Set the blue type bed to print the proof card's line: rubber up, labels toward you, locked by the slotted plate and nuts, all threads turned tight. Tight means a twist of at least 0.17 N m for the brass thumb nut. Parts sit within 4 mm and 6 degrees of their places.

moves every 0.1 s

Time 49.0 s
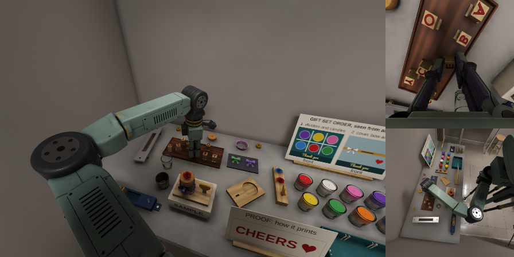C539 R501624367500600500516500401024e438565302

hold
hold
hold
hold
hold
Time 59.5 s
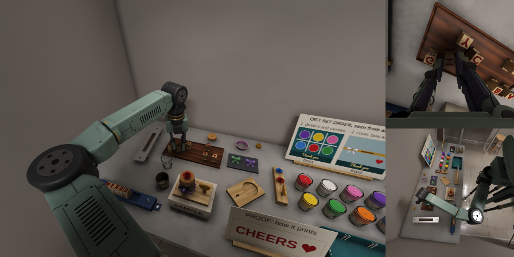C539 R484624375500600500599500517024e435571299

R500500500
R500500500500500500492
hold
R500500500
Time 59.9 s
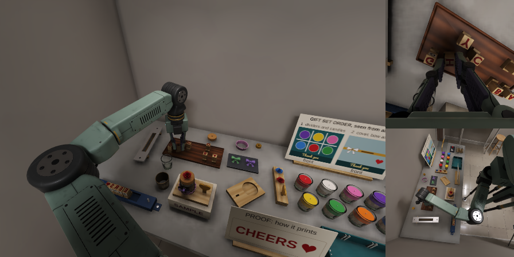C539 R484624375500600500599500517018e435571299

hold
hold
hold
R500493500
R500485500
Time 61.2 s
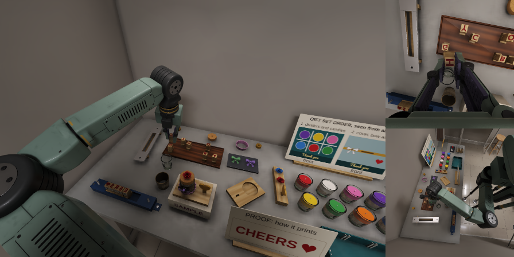C539 R478604367494597522599509485017e428562285

R489491485504517506500
R488492484503518506500
R488493483502518507500
R488495483501518507500e492504481
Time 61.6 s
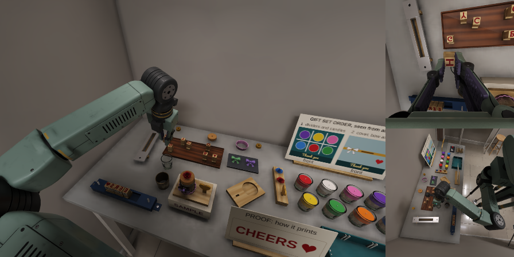C539 R474600360491596528590519462017e423562276

R488496483500518507500
R488497483499518507500
R488497483498518507500
R488498483498518507500
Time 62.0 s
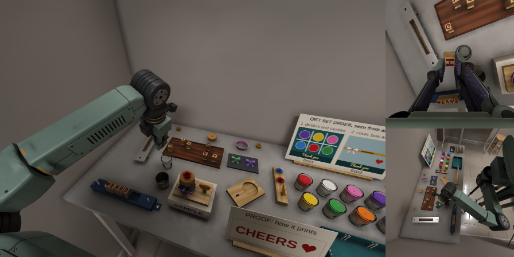C539 R469599353490595529575527439017e420563268

R487499483497518507500
R488500482497518507500
R488500482496518506500
R488501482496518506500
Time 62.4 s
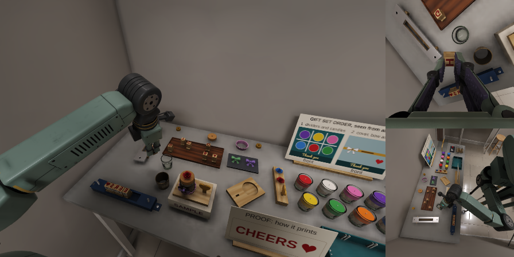C539 R463599346488595528554530421017e418564260

R488501483496518506500
R489502483495518506500
R488502482495518505500
R487503482495518505500e499497479
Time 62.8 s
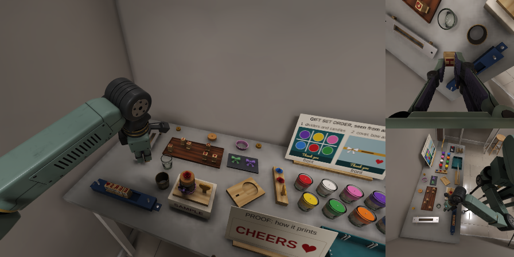C539 R458600338488596526529528408017e417567252

R488504482494518504500e500490476
R488505482493518503500e500494479
R488506482493518502500
R489508483493517502500
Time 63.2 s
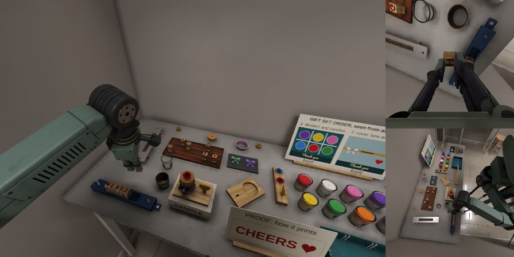C539 R454602331490597520503520402017e417566243

R489510482492518501500e501500486
R489511482491517499500e502494484
R489513483490516497500e502495487
R490516485489515496500e501497492
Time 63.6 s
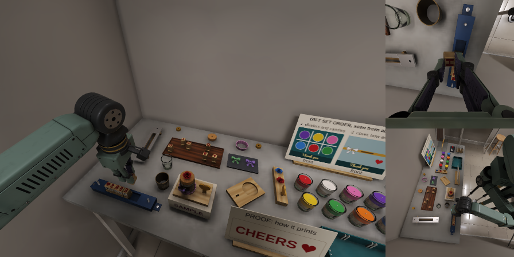C539 R450606324494599511482510402017e417565237

R491522487490512496500e499509498
R494526490492509496500e497519501
R497525495e497520501
R499519498e498514499
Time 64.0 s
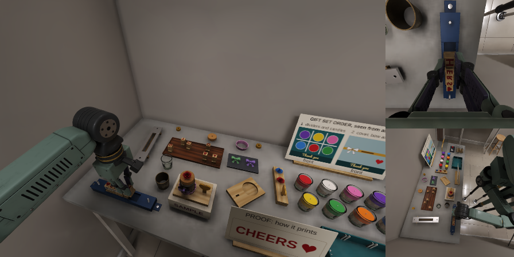C539 R447617320500600500469500405017e416571236

R500510499e500506501
hold
hold
hold
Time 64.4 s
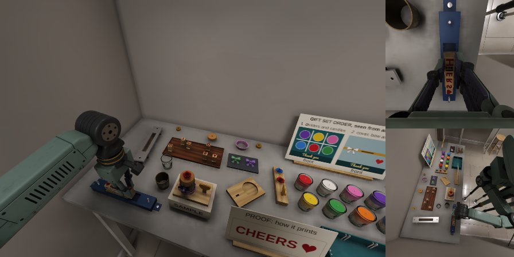C539 R447618320500600500469500405017e416572236

R500503501
R499506501
R499509501
R499509500
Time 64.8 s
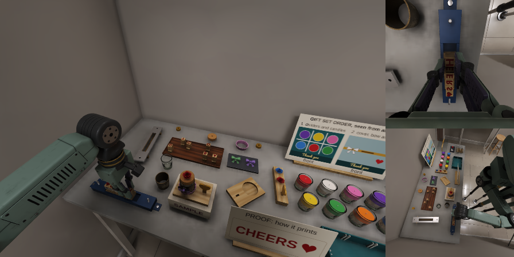C539 R447620320500600500469500405017e416573236

R499508500
R499509501
R499510501
hold
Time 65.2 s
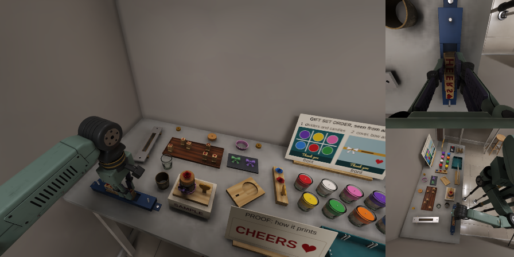C539 R446622321500600500469500405018e416574236

hold
hold
R500500500500500500506
hold
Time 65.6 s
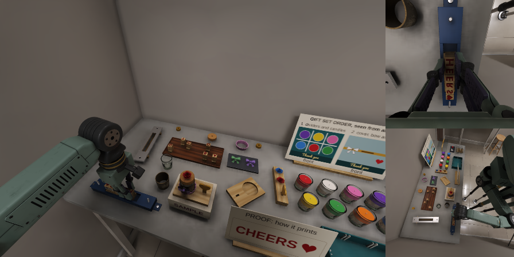C539 R446623321500600500469500405020e416575236

hold
hold
R500500500
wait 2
R500493500
R501485501501500500500
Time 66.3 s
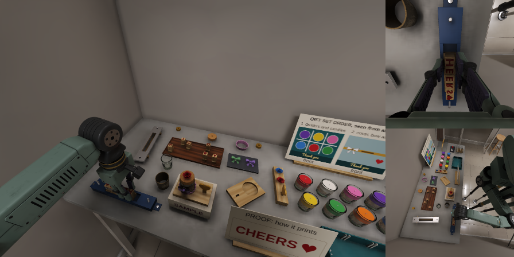C539 R446622320500600500469500405024e416574236

R505477507505501503500
R511472516510501506500
R520472526513501508500
R527474534514501507500
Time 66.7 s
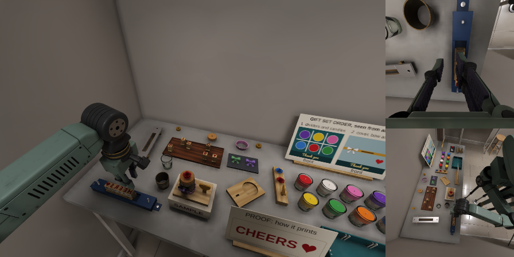C539 R451612327493599512468509406024e416569239

R533480541513502505500
R535486543510503503500
R536492544507503501500
R535496543505503499500
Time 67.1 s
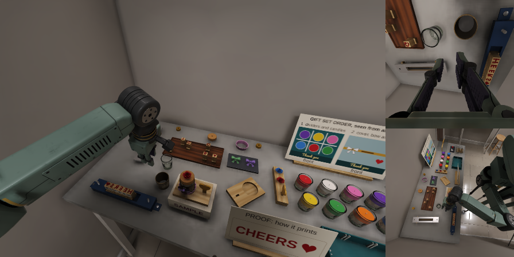C539 R465605344488596527464521409024e418563257

R536499543503502497500
R537501545501502497500
R536505544498503497500
R536508543495503497500
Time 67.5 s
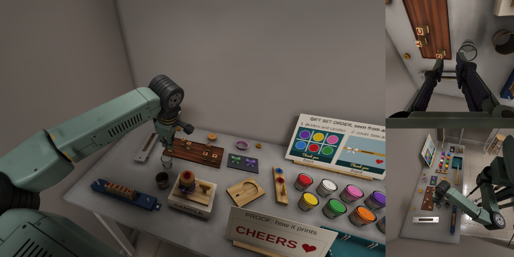C539 R480605362493596528461523411024e425561279

R534512540490502496500
R532515537486502496500
R524517528484501496500
R517518519484501497500
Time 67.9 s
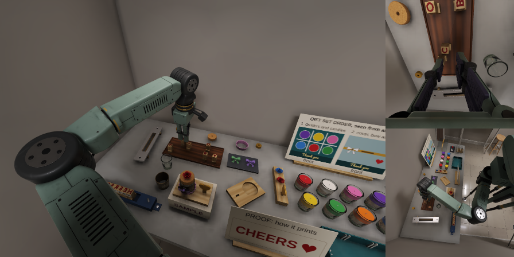C539 R493611377498600510460508409024e438562301

R509517510490500498500
R504515504496500499500
R500510501
hold
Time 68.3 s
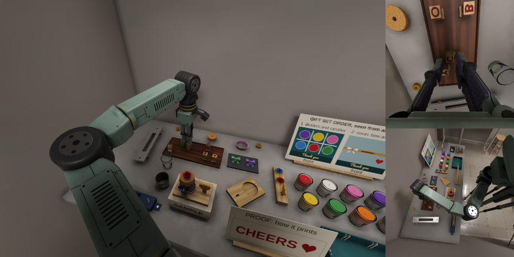C539 R495617380500600500460500408024e443565307

hold
hold
hold
R500507499500499500500
R501514498500498500500
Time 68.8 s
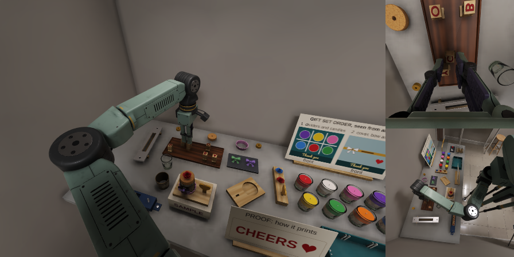C539 R495618380500600500460500408024e443566307

R501518499
R500516500
R500510500
hold
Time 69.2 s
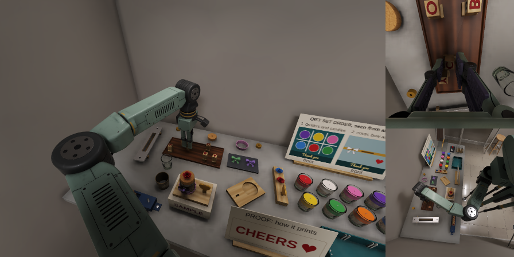C539 R495624380500600500462500408024e442569307

hold
R500500500500500500492
hold
hold
hold
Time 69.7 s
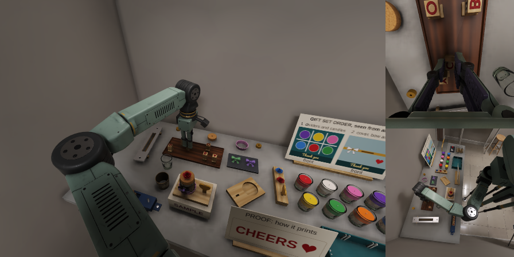C539 R495624380500600500462500408018e442569307

hold
hold
R500493500
R500484499500499500500
R499471498502497501500
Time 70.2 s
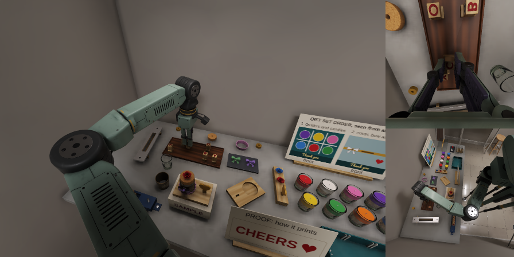C539 R495620379500600500463500407018e442567307

R497466496505493501500
R495470493508489500500
R492479490509485500500
R491484489509483500500
